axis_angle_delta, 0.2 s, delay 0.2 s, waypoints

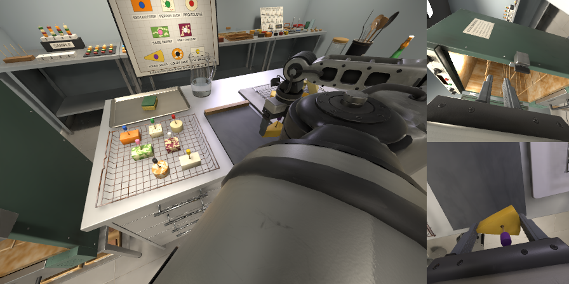R 139 -497 98, 0 0 -100, -53 -85 0, 84. L 398 215 140, 100 0 0, 0 0 -100, 22. Base. Head -54 48. Camera 87 -63 444, 40 -54 -74, -80 -59 0

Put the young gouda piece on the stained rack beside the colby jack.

right position: 5.5 7.8 4.0; rotation: -0.22 0.62 -0.75 0.7; gripper: 8.1
left position: 0.0 0.0 0.0; rotation: 0.35 0.41 0.84 0.1
base: 0.0 0.0 0.0
head: 0.3 -0.2
